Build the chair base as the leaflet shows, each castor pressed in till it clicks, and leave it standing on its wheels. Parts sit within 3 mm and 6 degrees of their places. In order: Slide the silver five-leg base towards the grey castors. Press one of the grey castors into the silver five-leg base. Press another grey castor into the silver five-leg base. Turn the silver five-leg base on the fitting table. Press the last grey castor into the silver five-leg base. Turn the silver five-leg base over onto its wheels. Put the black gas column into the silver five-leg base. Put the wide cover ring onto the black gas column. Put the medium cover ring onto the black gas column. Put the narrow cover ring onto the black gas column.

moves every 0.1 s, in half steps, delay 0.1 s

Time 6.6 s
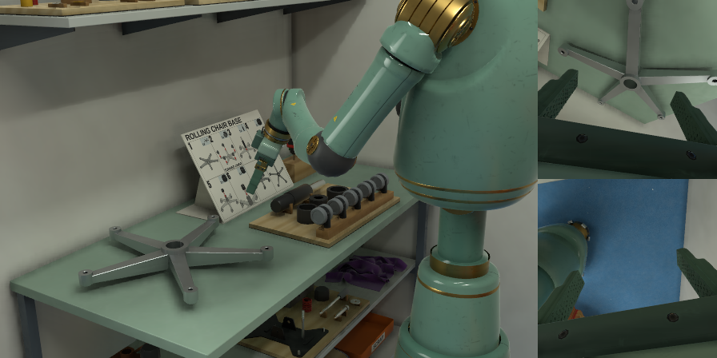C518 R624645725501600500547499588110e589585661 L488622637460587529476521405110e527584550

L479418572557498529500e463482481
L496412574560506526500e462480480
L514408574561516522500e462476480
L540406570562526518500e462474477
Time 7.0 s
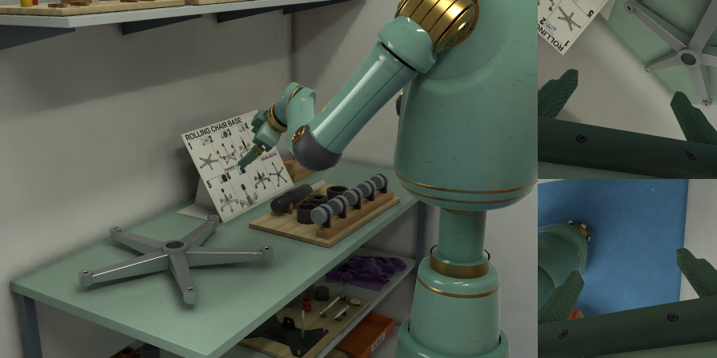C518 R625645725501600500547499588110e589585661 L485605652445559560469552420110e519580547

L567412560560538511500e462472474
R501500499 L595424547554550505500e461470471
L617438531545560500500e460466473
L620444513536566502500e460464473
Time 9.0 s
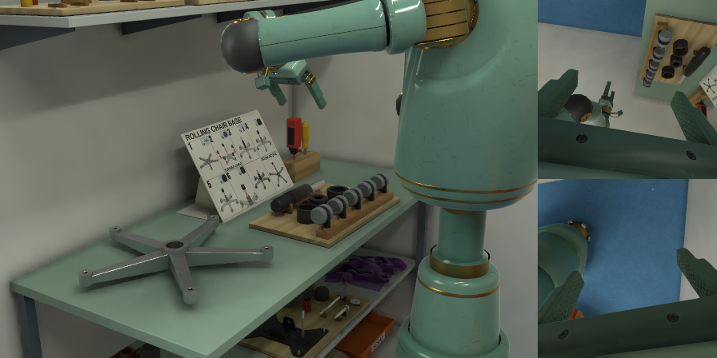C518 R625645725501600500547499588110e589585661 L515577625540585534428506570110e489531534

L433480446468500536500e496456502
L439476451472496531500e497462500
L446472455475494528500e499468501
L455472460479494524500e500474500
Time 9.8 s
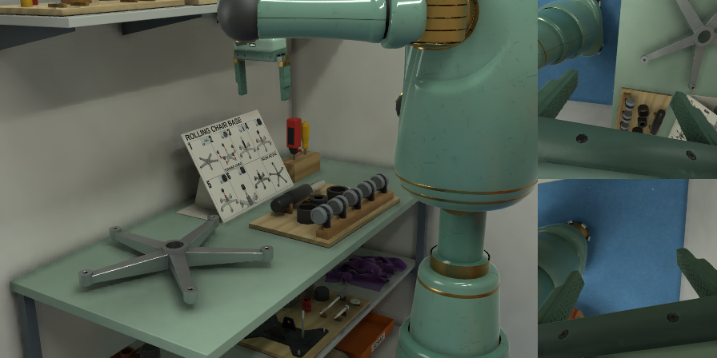C518 R625645725501600500547499588110e589586661 L494567607503600503422501563110e488518533

L490490491495498506500
hold
hold
hold
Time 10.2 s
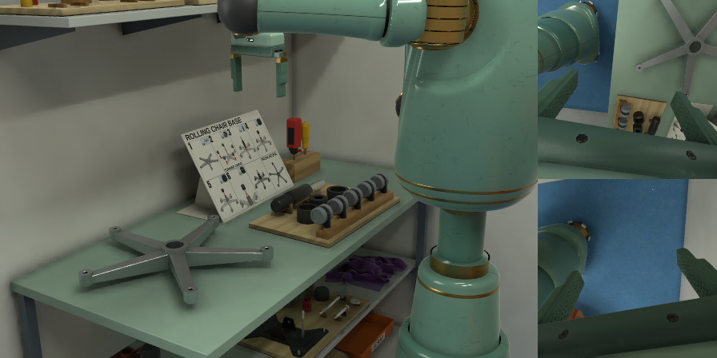C518 R625645725501600500547499588110e589586661 L492566606500600500421500562110e488515533

R500498500
R496496502501498501500
R488494505501496501500
R479490508501494501500
R469486510504492501500e493494493
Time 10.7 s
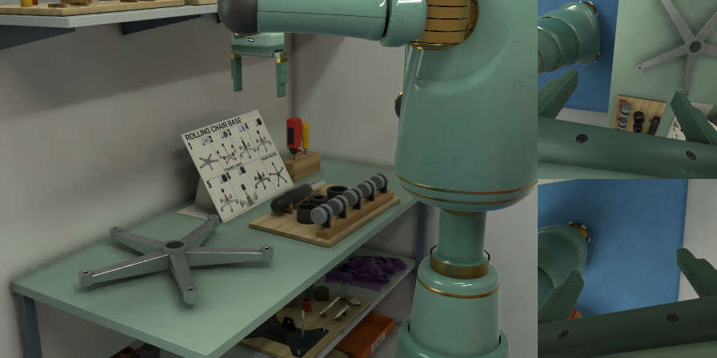C518 R623644725500600501545499589110e588585661 L492566606500600500421500562110e488515533

R462482512506488502500e491494489
R454478513507486504500e488494489
R443472516506484505500e484494491
R436466518509482505500e481494491
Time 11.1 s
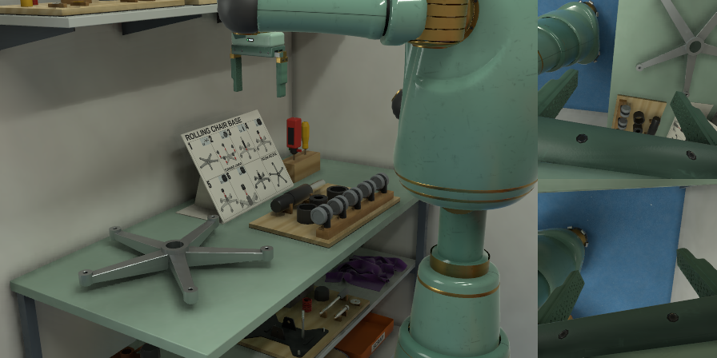C518 R614640728498600505537496593110e586584659 L492566606500600500421500562110e488515533

R426462517510480506500e478492489
R413456516512476508500e475490486
R406448515512474508500e474488485
R396440512513472509500e472486483
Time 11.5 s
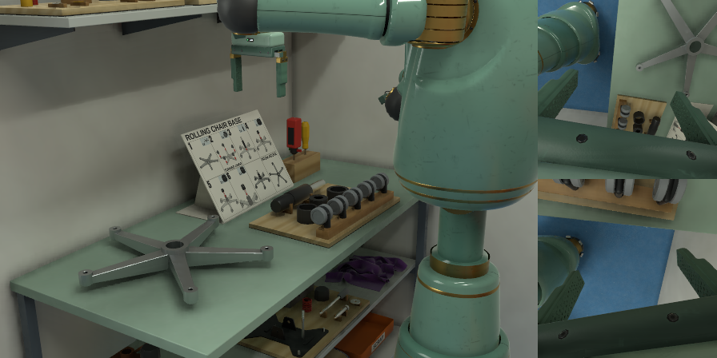C518 R597632732492599512522490597110e581582657 L492566606500600500421500562110e488515533

R387432507516470512500e472484480
R377422500516466515500e469482478
R371414492518464516500e467482476
R370404486521464516500e470482476
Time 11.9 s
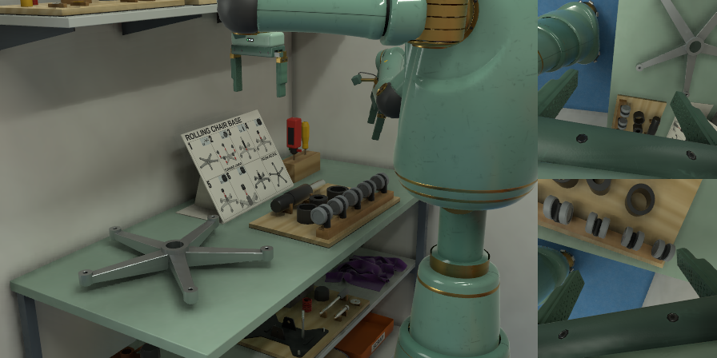C518 R572616733480596520500480598110e575579652 L492566606500600500421500562110e488515533

R380394487525466517500e479486481
R413388498528470517500e501500499
R470394519532476515500e537524528
R525412535533482508500e571542550
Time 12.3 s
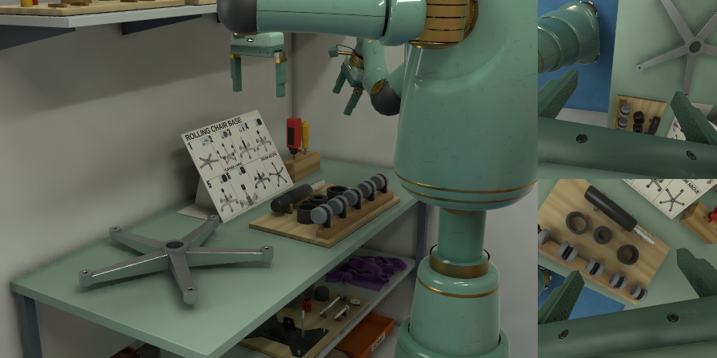C518 R550594732464588531481461590110e571577649 L491566606500600500421500562110e488515533

R552430535531486504500e593548561
R552438522530482500500e606542562
R543444503527476494500e614532561
R530450484523468489500e620520561
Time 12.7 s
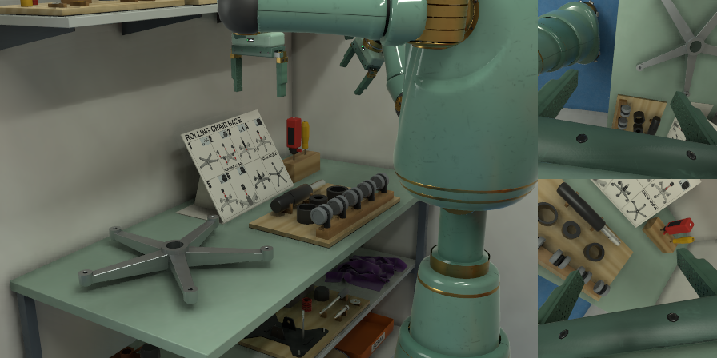C518 R559579737458579545470441575110e589585661 L492566606500600500421500562110e488515533

R520462462520460483500e624510559
R516478442518452476500e628498558
R509490436525442466500e622482558
R488484462548432455500e594468560
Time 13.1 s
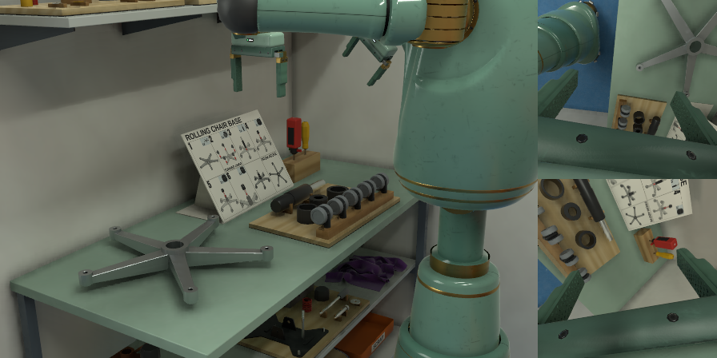C518 R562572728456578544441438552110e614587673 L492566606500600500421500562110e488515533

R459464507572434455500e548466551
R436442539586440464500e509472538
R423426544589446472500e492478527
R415412532591448476500e487480523
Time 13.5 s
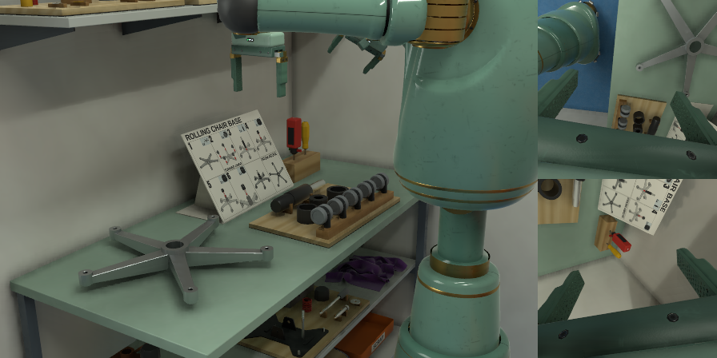C518 R552563730455564563413452487110e626581684 L492566606500600500421500562110e488515533

R410404514592450478500e487480523
R405402493594450479500e489480522
R401404470597450482500e491480522 Le500510500
R401408449598450483500e494480522
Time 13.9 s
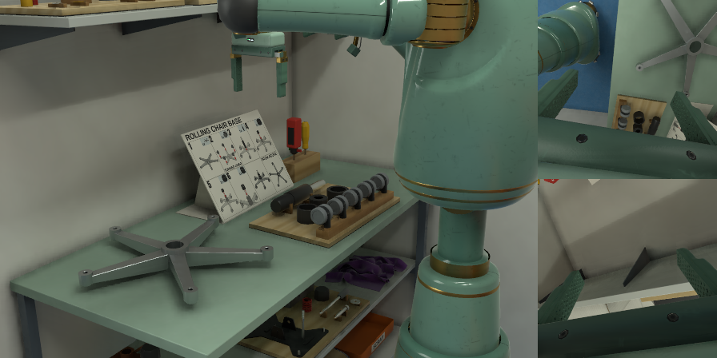C518 R532544731437526573423494436110e623576690 L492565606500600500421500562110e488515533

R404416428597450484500
R411426407598450486500
R420442386600450490500
R431460369597448493500e501476520
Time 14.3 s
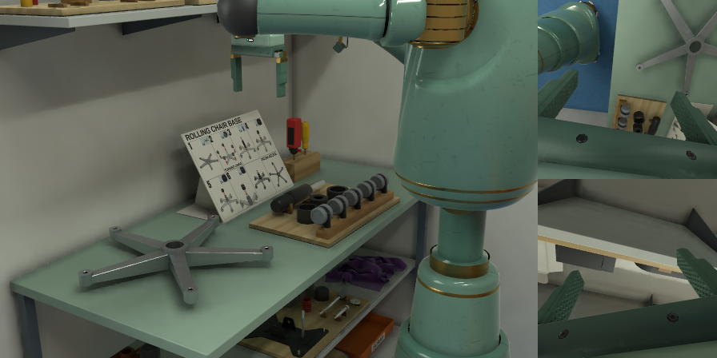C518 R512528714415489552451553430110e620571695 L492566606500600500421500562110e488516533

R445480357597448496500e502476518
R461498351596448500500e503472521
R480520348594446503500e504470522
R500540350590444505500e504470522
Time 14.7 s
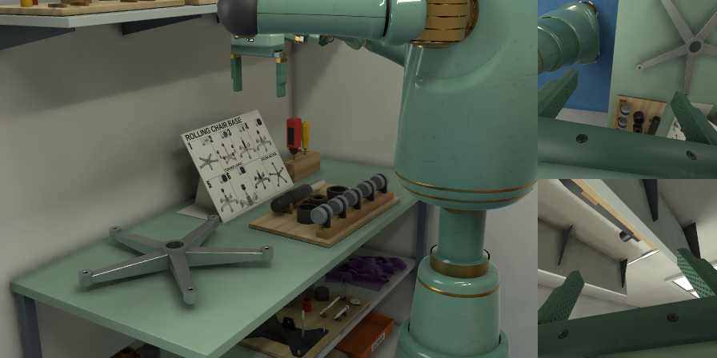C518 R501526683404472503472591469110e619566699 L492566606500600500421500562110e488516533

R520556354587444508500
R539566363586442515500
R558568375595442526500e503464521
R573564391612444543500e497456524
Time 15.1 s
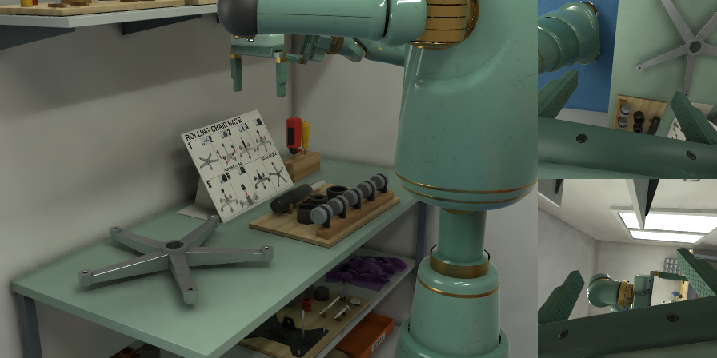C518 R505536656413477456469594512110e620561703 L492566606500600500421500562110e488516533

R583558410630444567500e493448526
R584562438644440585500e489444528
R579572471641436580500e485438526
R567578503616440541500
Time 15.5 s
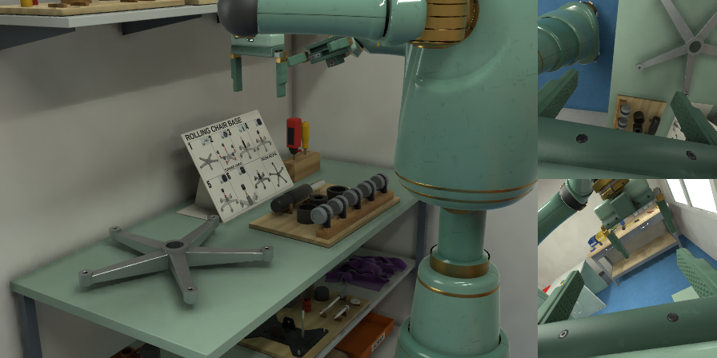C518 R523551636448513416418520554110e619551707 L492566606500600500421500562110e488516533

R551564524574464486500
R534544528538494451500
R526530525521514441500
R521522524516524440500e482470505
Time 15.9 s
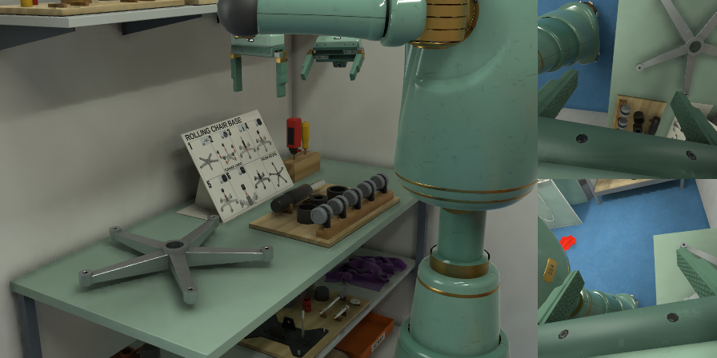C518 R533563640471555422409509541110e615540711 L492566606500600500421500562110e488516533

R519518527515528444500
R519516530515530447500
R516514533517534451500
R515512535519536455500
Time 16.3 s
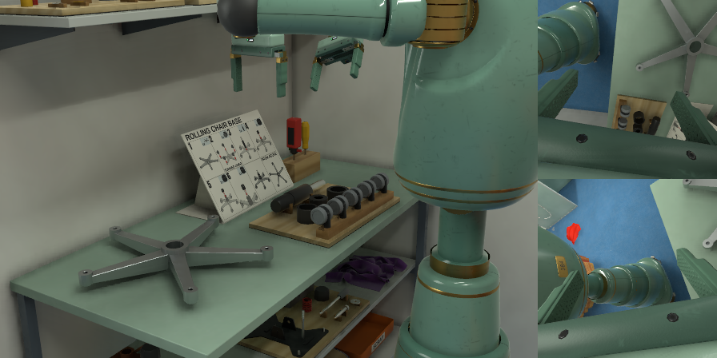C518 R536567645480571433426535558110e612533713 L492566606500600500421500562110e488516533

R513510536519538458500
R513508536520538462500e489478501
R514506539521538465500
R511504539519540469500
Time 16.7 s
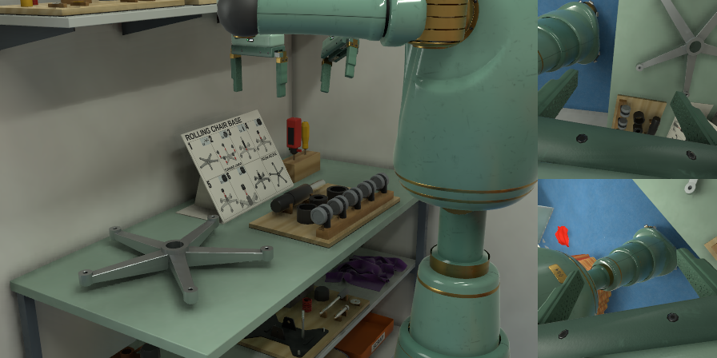C518 R539570654489586450463543582110e610527713 L492566606500600500421500562110e488516533

R509500541521540473500
R511498539521538476500
R509498538519538479500
R508496536519538482500
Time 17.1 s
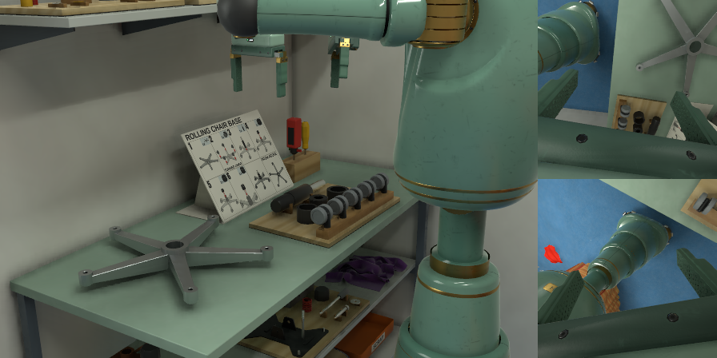C518 R541570662494594466496534594110e610521713 L492566606500600500421500562110e488516533

R508494536519536485500
R506494535519534488500
R506494532518532489500e500486500
R506492529516530491500e497492500
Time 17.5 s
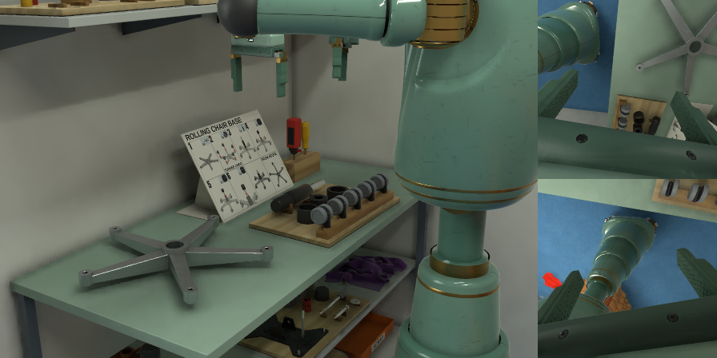C518 R543569670497598481525520595110e609516713 L492566606500600500421500562110e488516533

R504492528514528494500e499492499
R506492527512524495500e501486499
R506492524512522495500e499486499
R504492520511520497500
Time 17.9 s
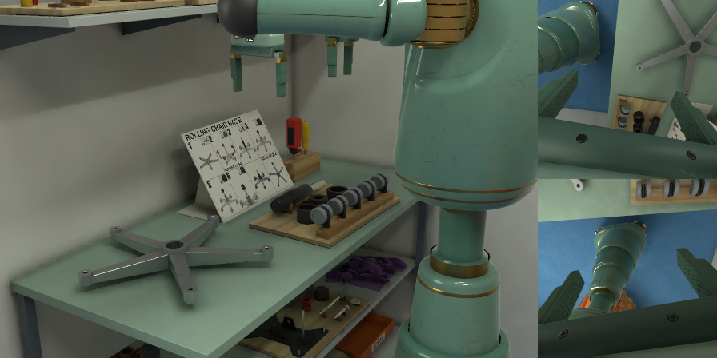C518 R544567676498600491544509589110e609514713 L492566606500600500421500562110e488516533

R504492517510518498500
R504494514507514498500
R503496511507512498500
R502496510504508498500
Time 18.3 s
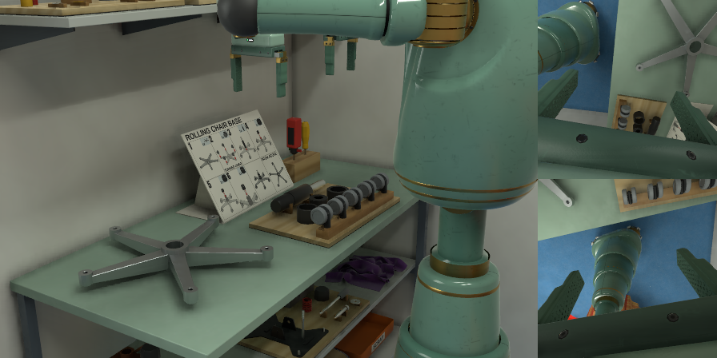C518 R544566680499600497554503584110e610512713 L492566606500600500421500562110e488516533

R502496507503506500500
R503498503503504500500
hold
hold
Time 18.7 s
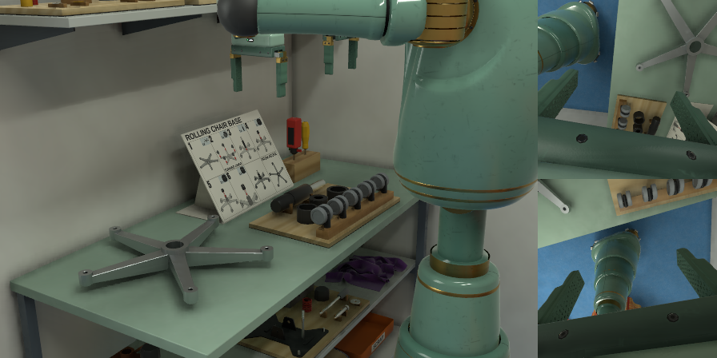C518 R545566681500600500558500581110e610511713 L492566606500600500421500562110e488516533

hold
R500502500 L501502499
R500508500e497508500 L501508499e499508499
R500516500e499516501 L500516500e497518500
R500524500e499524501 L500524500e497524500
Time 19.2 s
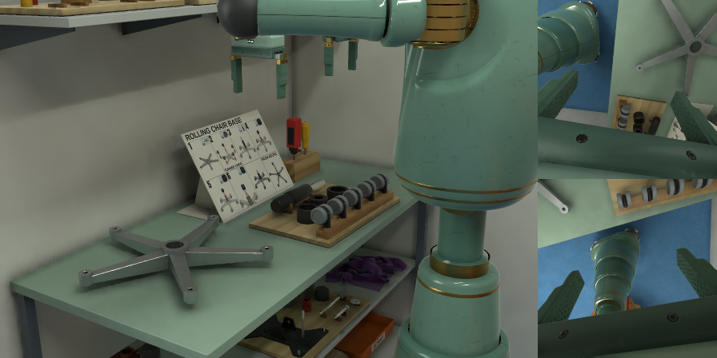C518 R545567681500600500558500581110e609512713 L492567606500600500421500562110e488516533

R500530500e499530501 L500530500e497530500
R501538499e499536501 L500538500e497536500
R501546499e499540501 L500546500e496542499
R500550500e497544503 L501550499e496546499
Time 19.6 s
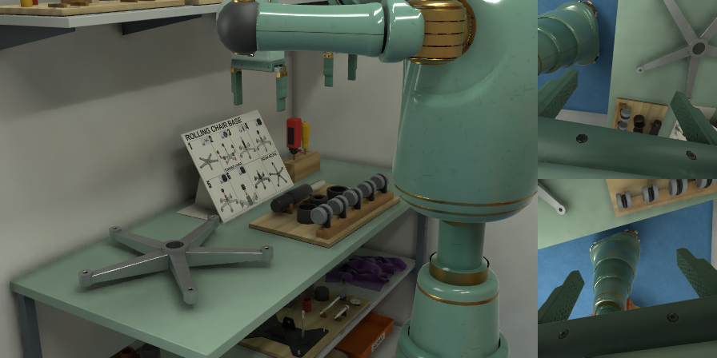C518 R545575681500600500558500581110e609518713 L492574606500600500421500562110e487523533

R500542500e497540503 L501542499e496542499
R500534500e497536503 L500536500e496538502
R501536499e497536503 L500536500e496538502
R501534499e497534503 L501534499e494536500
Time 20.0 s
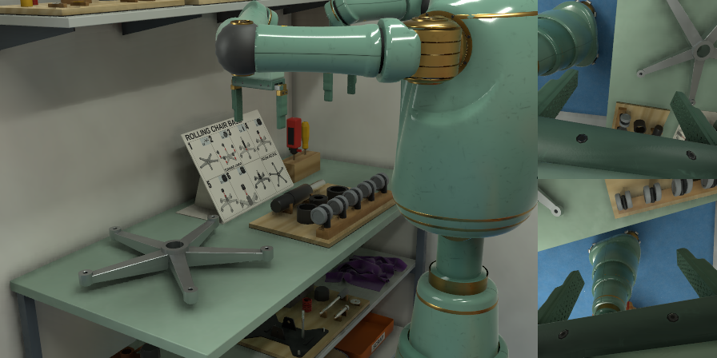C518 R544584681500600500558500581110e609527714 L492584606500600500421500562110e486532533

R500538500e497538503 L500538500e494540500
R500544500499500499500e497544503 L500544500e494546500
R500540500e497540503 L500538500e494540500
R500538500e497538503 L501538499e494538500
